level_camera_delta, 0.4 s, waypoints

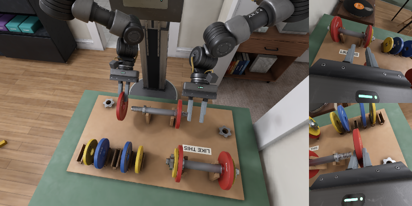R -138 549 391, -11 68 -73, -99 0 15, 13. L 138 494 265, -13 57 -81, -99 -1 15, 31. Camera 1500, -1 83 56, 100 1 0

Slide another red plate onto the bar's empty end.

R525510507499500500487 L500499501
